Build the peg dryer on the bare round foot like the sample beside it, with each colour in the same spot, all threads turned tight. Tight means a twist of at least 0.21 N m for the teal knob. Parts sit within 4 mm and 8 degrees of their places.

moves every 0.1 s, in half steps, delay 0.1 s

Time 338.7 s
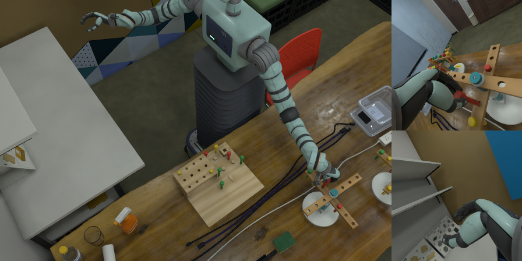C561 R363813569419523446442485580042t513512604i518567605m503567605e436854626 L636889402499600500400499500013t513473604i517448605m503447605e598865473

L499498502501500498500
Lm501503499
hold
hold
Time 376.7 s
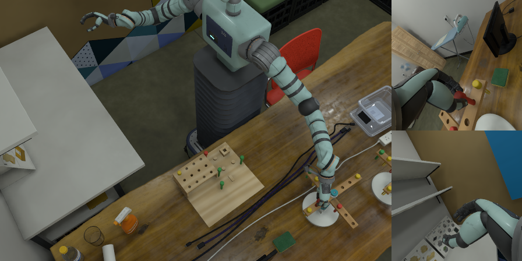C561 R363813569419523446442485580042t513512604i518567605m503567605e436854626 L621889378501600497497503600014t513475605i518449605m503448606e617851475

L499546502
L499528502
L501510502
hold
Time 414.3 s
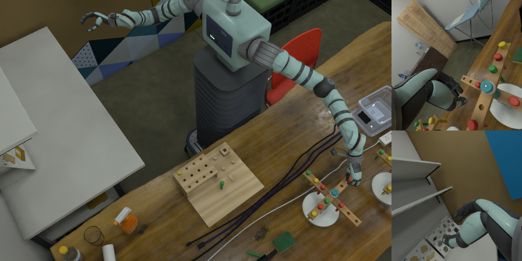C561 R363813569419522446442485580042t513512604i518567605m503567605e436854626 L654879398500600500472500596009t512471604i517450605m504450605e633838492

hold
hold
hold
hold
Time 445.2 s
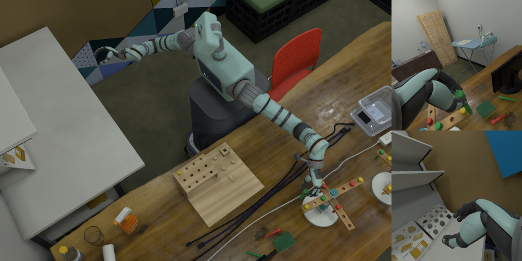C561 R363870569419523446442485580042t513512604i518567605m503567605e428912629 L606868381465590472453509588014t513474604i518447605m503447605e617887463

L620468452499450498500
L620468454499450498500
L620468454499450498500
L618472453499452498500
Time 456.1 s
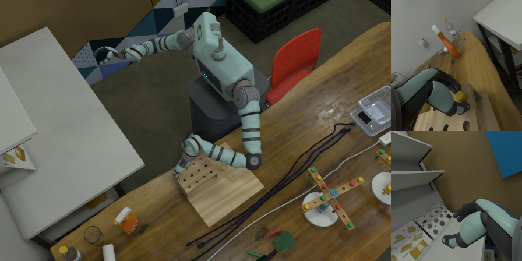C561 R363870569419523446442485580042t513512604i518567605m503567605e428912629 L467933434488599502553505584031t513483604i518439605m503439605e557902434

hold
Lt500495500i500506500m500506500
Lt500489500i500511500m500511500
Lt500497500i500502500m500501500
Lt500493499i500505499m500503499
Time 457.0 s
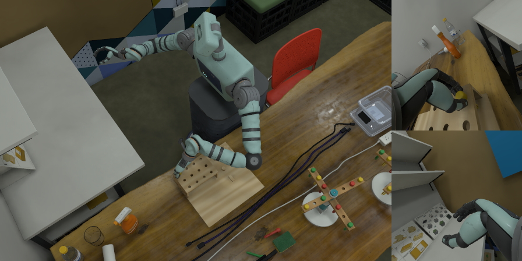C561 R363870569419523446442485580042t513512604i518567605m503567605e428912629 L467933434488599502553505584015t513476605i518448606m503448606e557902434

Lt501491498i499504498m500500499
Lt501491498m500502499
L502482501t500491498i500506498m500503499
L502454501
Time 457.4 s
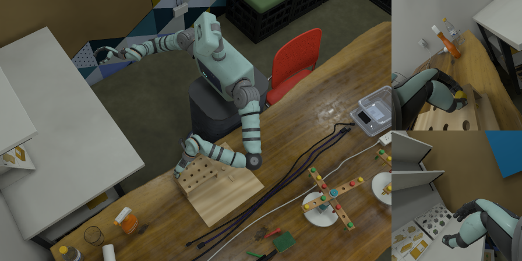C561 R363870569419523446442485580042t513512604i518567605m503567605e428912629 L467933434488599502553505584014t513474604i517447605m503447605e557902434

L502432501i500507498m500504499
L502422501t501491497
L502424501
L500436500
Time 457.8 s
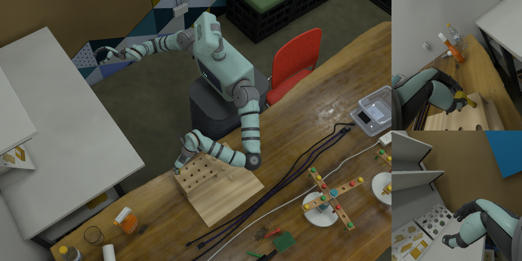C561 R363870569419523446442485580042t513512604i518567605m503567605e428912629 L467919434488599502553505584014t513474604i518448605m503448605e555896431

L516444494500496500500
L549452483502488501500t501490497
L581458472500478500500
L604462464500472500500
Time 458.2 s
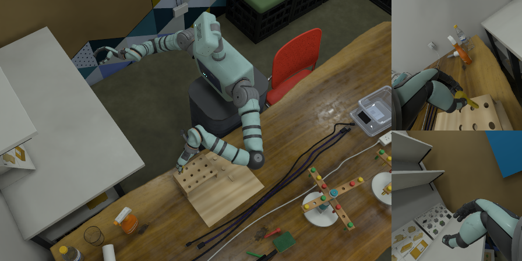C561 R362871569419523446442485580042t513512604i518567605m503567605e428912629 L474908431487599502548505588013t513474604i518448605m503448605e558887428

L616464459500470500500e610424517
L619464456500468500500e613414533
L617464457500468500500e606438543
L614464460501470498500e589494545
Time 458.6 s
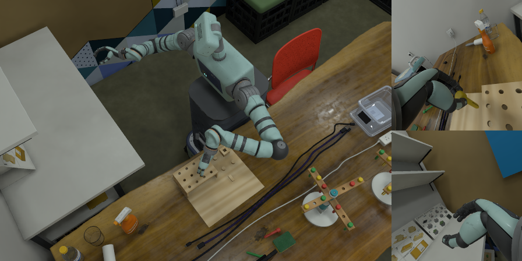C561 R363870569419523446442485580042t513512604i518567605m503567605e428912629 L498900421486599498527505596013t513474604i518448605m503448605e581870432

L616464459501468498500e571538544
L619464456499466498500e562550543
L624464455499466498500
L623466457499466498500
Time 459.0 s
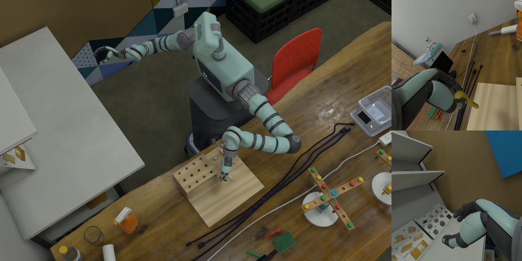C561 R363870569419523446442485580042t513512604i518567605m503567605e428912628 L523892412487599496504505600013t513474604i518448605m503448605e598875442

L621464458499466498500
L620464460499468498500
L620464460499468498500e526512531
L620466460501466496500e522508525
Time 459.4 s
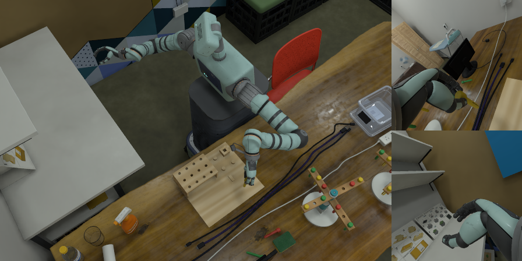C561 R363870569419523446442485580042t513512604i518567605m503567605e428912628 L548885402488599493481505598013t513474604i518448605m503448605e608881451

L622466461501466498500e524494526
L621464462499466498500e528478527
L623464463499466498500e524476524
L621462464499466498500e513482512
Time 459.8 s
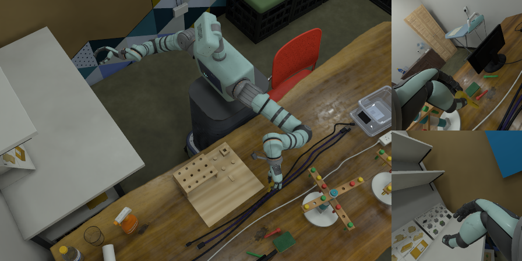C561 R363870569419523446442485580042t513512604i518567605m503567605e428913628 L574877393490599491457504590013t513474604i518448605m503448605e613880457

L623464465499464498500e512478510
L623466465499464498500e506478502
L623464465499466498500e496480493
L622464467499466498500
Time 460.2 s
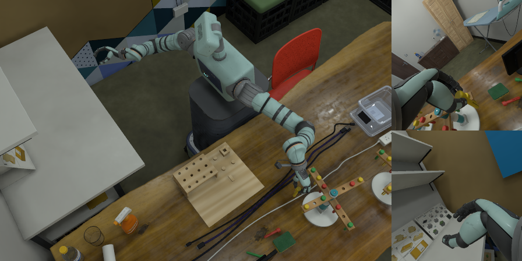C561 R363870569419523446442485580042t513512604i518567605m503567605e428912628 L600870385493599489436504577013t513474604i518448605m503448605e616875458

L622464467499466498500
L624464467499466498500
L624464467499466498500t500491498m501505498
L622464467499466496500
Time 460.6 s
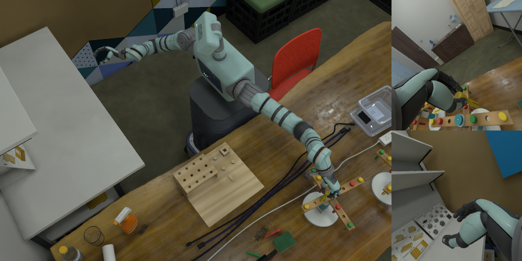C561 R363870569419523446442485580042t513512604i518567605m503567605e428912628 L626862376495599488420503559012t513473604i518449605m503447605e612868453

L608476473499468496500
L582492482499474496500
L567502486499476496500
L555526491499482496500
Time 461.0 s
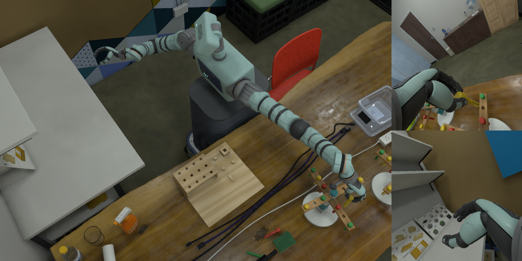C561 R363870569419523446442485580042t513512604i518567605m503567605e428912628 L645859370497599488409503542013t513473604i518450605m503447605e604852447

L541560495
L532588497e535574508
L517608499
L504602501
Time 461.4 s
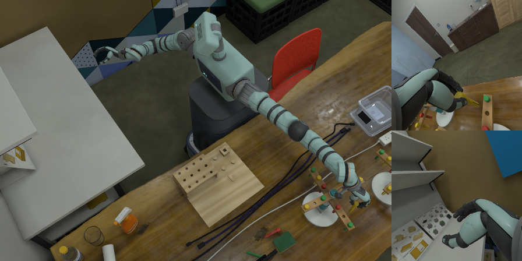C561 R363870569419523446442485580042t513512604i518567605m503567605e428912628 L653874368500599487407505536013t513473604i518450605m503447605e602854446

L501576504
L500544506
hold
L501500504
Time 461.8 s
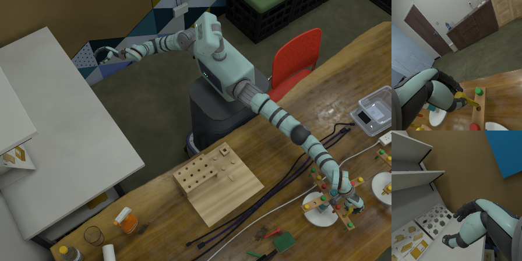C561 R363870569419523446442485580042t513512604i518567605m503567605e428912628 L653889368500599487407505536013t513473604i518450605m503447605e608869449

hold
hold
hold
hold
L501494504
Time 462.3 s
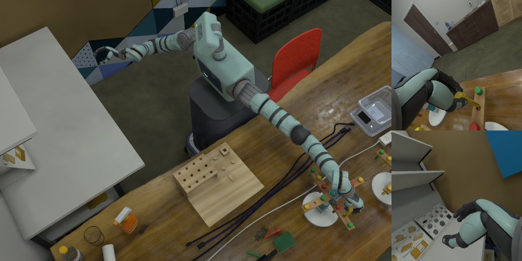C561 R363870569419523446442485580042t513512604i518567605m503567605e428912628 L653889368500599487407505536013t513473604i518450605m503447605e608869450

hold
hold
hold
L498498499505500497500
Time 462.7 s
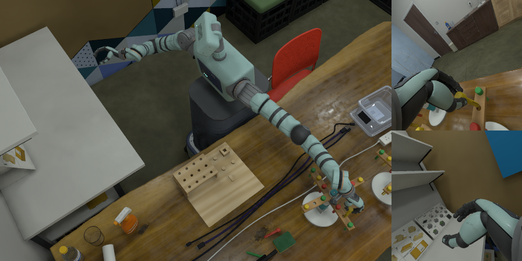C561 R363870569419523446442485580042t513512604i518567605m503567605e428912628 L653889368500599487407505536013t513473604i518450605m503447605e608869450

L496502499509500496500
L496502499511500497500t499491497i500504499
L496502499511500497500
L498506499
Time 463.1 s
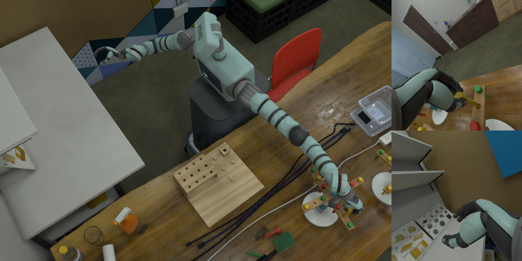C561 R363870569419523446442485580042t513512604i518567605m503567605e428912628 L652890367502600494407504537013t512473604i518450605m503447605e606867447

L501514502t500493498i500502499
L503528505500500500500t500494498m500504498
L501542504
L501554502i499501500
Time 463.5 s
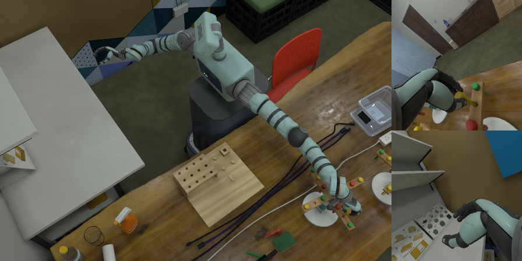C561 R363870569419523446442485580042t513512604i518567605m503567605e428912628 L652895367503600496407504537013t512474604i518449605m503447605e605868446

L501558502
L499544502
L501526504
L501510504
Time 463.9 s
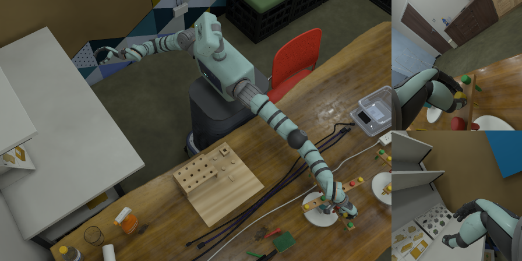C561 R363870569419523446442485580042t513512604i518567605m503567605e428912628 L652907367503600496407504537013t512473604i518449605m503446605e606875448

hold
hold
Lt500496499m500504499
Lt500499500i500501500m500501500
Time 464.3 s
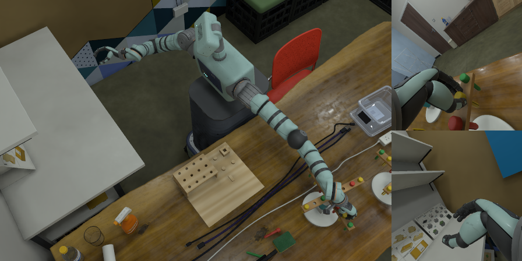C561 R363870569419523446442485580042t513512604i518567605m503567605e428912628 L652908367503600496407504537013t512473604i518449605m503446605e606876448

Lt500501500i500499500m500499500
Lt500501500i500498500m500499500
Lt500502500i500497500m500498500
Lt500502500i500497500m500497500
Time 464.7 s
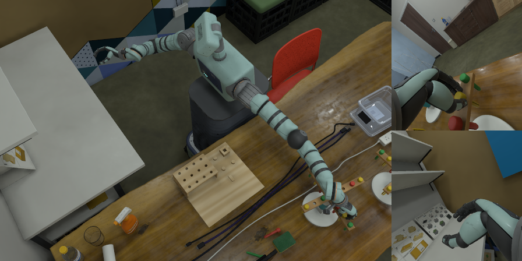C561 R363870569419523446442485580042t513512604i518567605m503567605e428912628 L652908367503600496407504537016t512475604i518447605m503445605e606876448

Lt500506500i500493500m500494500
Li500493500
Lt501505500
Lm501499500
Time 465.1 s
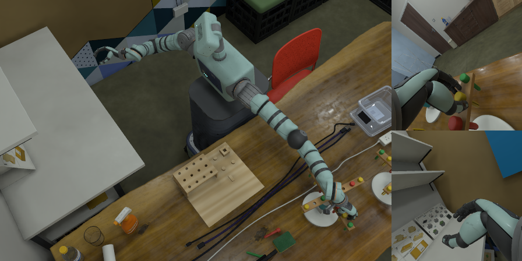C561 R363870569419523446442485580042t513512604i518567605m503567605e428912628 L652908367503600496407504537027t512480604i518440605m503440605e606876448

L501492502
L499466504
L494438505
L480418503499506498500
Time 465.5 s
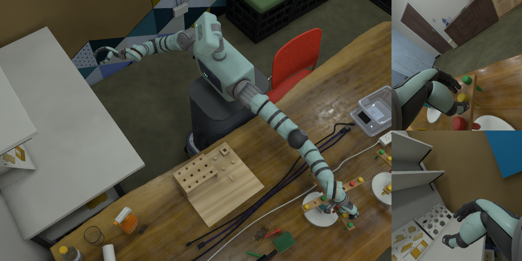C561 R363870569419523446442485580042t513512604i518567605m503567605e428912628 L652901367503600496407504537030t513482604i518439605m504439606e606873448

L458414502499512498500
L421436500498524493500e518512518
L386466498496534491500
L371480498496538491500
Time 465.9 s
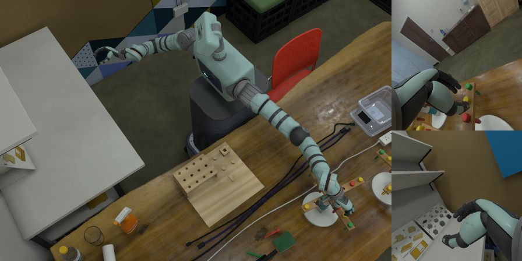C561 R363870569419523446442485580042t513512604i518567605m503567605e428912628 L636888367508599493415510552030t513482604i518439605m504439606e609876451

L368480497496538493500
L367480499493540494500
L369480499493540494500e496510499
L369480499493540494500e494494492
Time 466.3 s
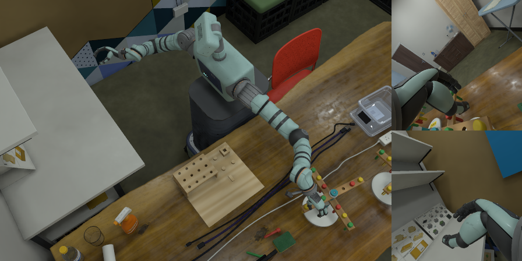C561 R363870569419523446442485580042t513512604i518567605m503567605e428912628 L611885366511598486432518571030t513482604i518439605m504439606e609881452

L371484498493540496500
L388502499493538496500
L406526500495534496500
L435558500496520499500
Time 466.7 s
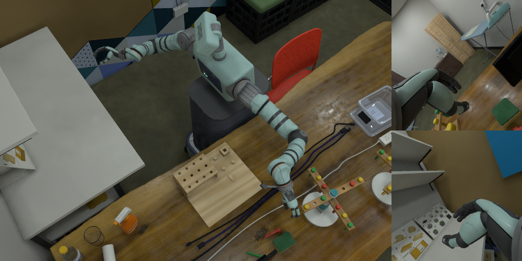C561 R363870569419523446442485580042t513512604i518567605m503567605e428912628 L583885365512597477458526587030t513482604i518439605m504439606e607882450

L465588500
L485612502
L496624501
L499628502
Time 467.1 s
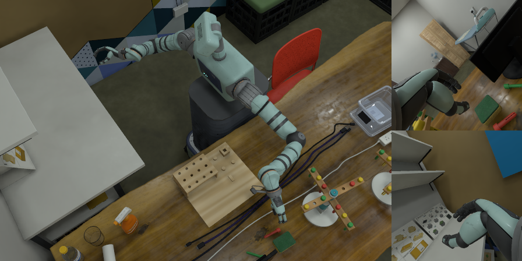C561 R363870569419523446442485580042t513512604i518567605m503567605e428912628 L578905365511596476460526588030t513482604i518439605m504439606e608889453

L499626502e498544522
L501624502e493540517
L501616502e490538514
L502590501e487534509
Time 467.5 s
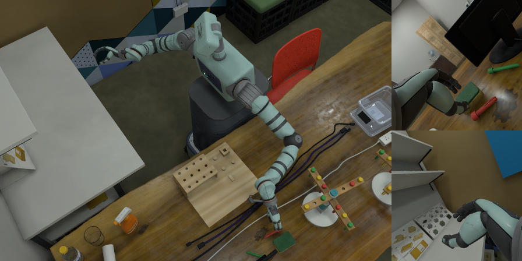C561 R363870569419523446442485580042t513512604i518567605m503567605e428912628 L578934365511597476460526588030t513482604i518439605m504439606e607899458

L502560499
L502530501
hold
hold
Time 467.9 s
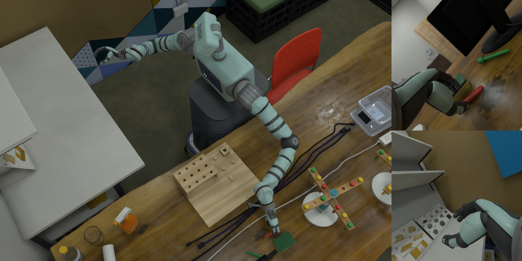C561 R363870569419523446442485580042t513512604i518567605m503567605e428912628 L578946365511597476460526588030t513482604i518439605m504439606e605904459

hold
hold
hold
L500496500
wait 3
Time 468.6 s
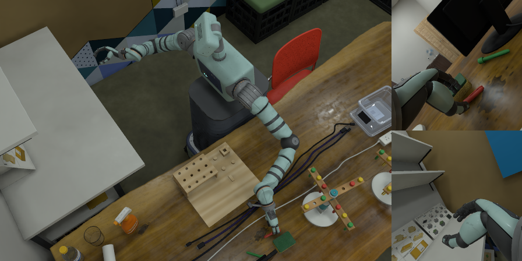C561 R363870569419523446442485580042t513512604i518567605m503567605e428912628 L578946364511597476460526588030t513482604i518439605m504439606e604904459

Lt500496501i500505500m500506500
hold
Lt500495500i500505500
Lt500496499m500502499
Lt500492498i500505499m500503499
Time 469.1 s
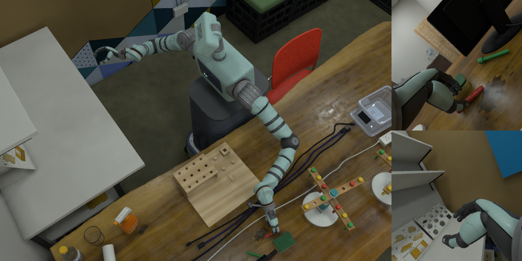C561 R363870569419523446442485580042t513512604i518567605m503567605e428912628 L578946364511597476460526588021t513478605i518444605m504445606e604904459

Lt500499500i500501500m499500500
L502506499m500499500
L506522493
L507532490
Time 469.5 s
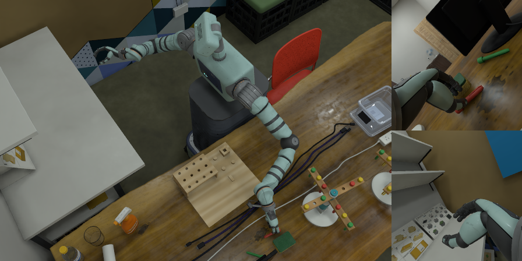C561 R363870569419523446442485580042t513512604i518567605m503567605e428912628 L578947364511597476460526588017t513475604i518446605m503445605e604905459

L505530491
L503520497t500501500
L502508501
hold
